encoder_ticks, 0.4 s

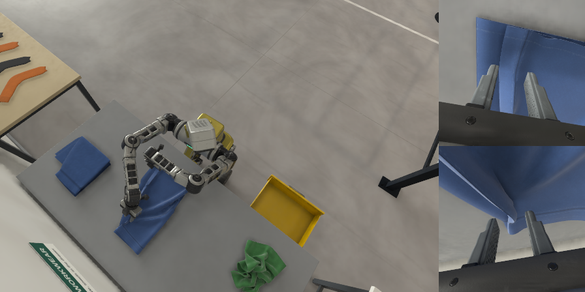R joints 114 9 -111 64 94 -70 58, 628 -52 861, 49 -3 -87, 7 100 0, 36. L joints 119 -6 -91 88 119 -87 89, 311 -115 863, 0 0 -100, 8 100 0, 36. Torso joints 180. Base. Camera 540 399 2217, -38 -19 -91, -56 83 6
3347,2154,788,2771,3116,1253,2709,36,3398,1985,1014,3054,3397,1055,3057,36,180,0,0,2048

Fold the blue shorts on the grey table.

3355,2187,814,2805,3172,1192,2623,36,3390,2004,992,3030,3391,1054,3009,36,180,0,0,2048
